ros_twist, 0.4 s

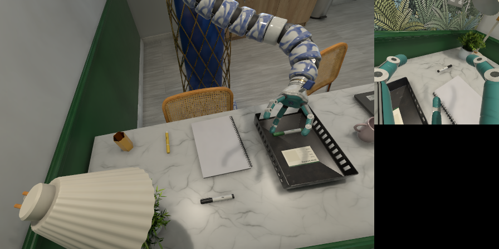R 806 97 243, 73 -61 -30, -68 -67 -29, 120, tips 0 -68 147, 59 34 147, -59 34 147. Camera 1083 -193 748, -57 -3 -82, 14 98 -13

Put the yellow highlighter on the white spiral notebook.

twist: {linear: {x: -0.051, y: -0.133, z: -0.029}, angular: {x: 1.02, y: -0.65, z: -0.27}}
gripper: {position: 0.091}
thumb: {thumb_x: 0.000, thumb_y: 0.020, thumb_z: 0.002}
index: {index_x: -0.027, index_y: -0.016, index_z: 0.001}
middle: {middle_x: 0.027, middle_y: -0.016, middle_z: 0.001}
